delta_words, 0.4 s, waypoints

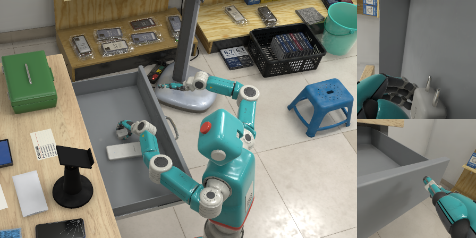R 149 1624 1507, -45 79 -42, -67 2 75, 17, tips 37 68 49, 17 95 64, 3 96 73, -11 92 68, -26 81 56. L -25 1691 1354, -48 88 -4, 36 15 -92, 35, tips 10 -5 82, 14 -50 82, 3 -50 83, -8 -49 80, -19 -43 72. Camera 2433, 9 76 65, 99 -12 0

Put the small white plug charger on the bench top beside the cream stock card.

R near 1t499500500m500499501r499499501l500499501 L up 2 close 18t502471492i500514496m500506498r500503500l500497500
